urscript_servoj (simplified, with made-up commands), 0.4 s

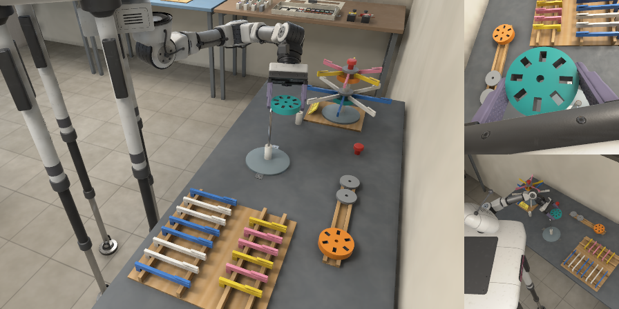R joints -29 85 75 115 64 61 31, 567 -353 1039, -30 -70 -64, -92 40 0, 84. Torso joints 627. Base. Camera 187 -1162 1538, 21 76 -61, 96 -27 -1
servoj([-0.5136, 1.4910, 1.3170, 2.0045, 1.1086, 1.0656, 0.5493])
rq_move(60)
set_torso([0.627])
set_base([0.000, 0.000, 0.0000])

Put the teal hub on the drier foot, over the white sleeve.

servoj([-0.6126, 1.4662, 1.3215, 2.1105, 1.1088, 1.0665, 0.5429])
rq_move(83)
set_base([0.000, 0.000, -0.0001])
